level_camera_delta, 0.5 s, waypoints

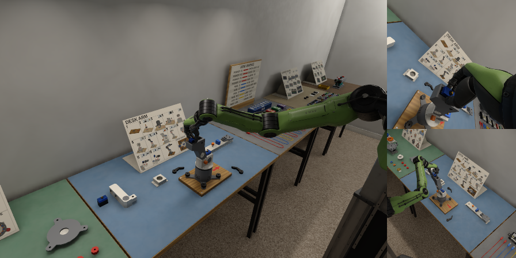R 32 531 930, 18 96 21, -64 -4 77, 17, tips 14 30 125, 24 61 126, 6 63 125, -10 43 55. Base. Camera 826, 3 46 89, 100 -6 0

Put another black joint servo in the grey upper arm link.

R500500500500500500517t501492500i499511500m500508500r500499505 B500500500
